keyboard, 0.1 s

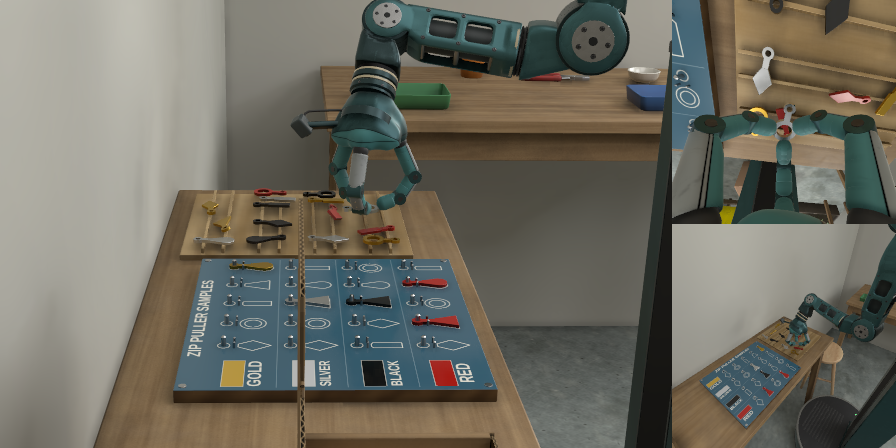R 50 456 1378, 1 100 0, 31 0 95, 22, tips 0 -18 136, 17 10 137, -17 10 137. Base. Camera 1302, 1 33 95, 100 -2 0

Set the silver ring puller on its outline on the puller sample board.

> a6 r1 s27 x15
